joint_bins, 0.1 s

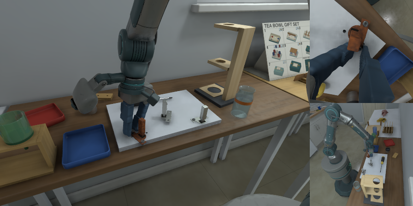R joints -5 23 121 16 38 -21, 469 78 30, -3 17 -98, -21 96 17, 16. Torso joints 55. Base. Camera 88 210 378, 73 -43 -53, -50 -86 1

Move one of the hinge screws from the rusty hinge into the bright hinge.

128 128 128 128 128 128 45 128 128 128 128
